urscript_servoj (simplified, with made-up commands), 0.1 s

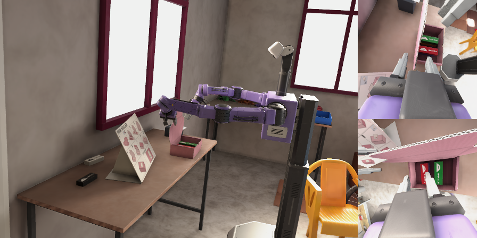R joints 93 23 93 84 -76 -80 84, 611 11 239, 37 31 -88, 8 -95 -30, 41. L joints 87 25 98 35 -20 -102 -50, 677 159 228, -1 -72 -69, -100 1 1, 48. Torso joints 724. Base. Camera 128 2058 731, 25 -94 -23, -96 -27 9
right: servoj([1.6149, 0.3975, 1.6299, 1.4617, -1.3261, -1.3982, 1.4710])
right: rq_move(143)
left: servoj([1.5115, 0.4304, 1.7162, 0.6155, -0.3519, -1.7748, -0.8773])
left: rq_move(124)
set_torso([0.724])
set_base([0.000, 0.000, 0.0000])

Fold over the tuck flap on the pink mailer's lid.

right: servoj([1.7178, 0.2666, 1.6697, 1.2820, -1.2511, -1.4820, 1.4829])
right: rq_move(151)
left: servoj([1.5115, 0.4296, 1.7164, 0.6126, -0.3512, -1.7761, -0.8784])
set_base([0.000, 0.000, -0.0001])
